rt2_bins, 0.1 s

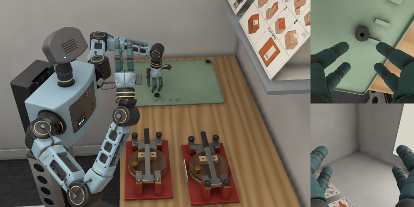R 349 -66 680, -25 61 75, 29 -70 66, 99, tips 19 -58 131, 19 58 131, -19 58 131, -19 -58 131. L 221 537 75, -6 -6 -100, 67 -74 0, 39, tips 18 28 131, 19 -27 131, -19 -27 131, -19 27 131. Base. Camera 806 -1008 1282, -27 73 -63, 94 35 0

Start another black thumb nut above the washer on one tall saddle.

0 128 128 128 128 128 128 28 128 128 128 128 128 128 128 128 128 128 128 128 128 128 119 129 128 128 166 128 128 128 128 128 128 128 128 128 128 128 128 128 128 128
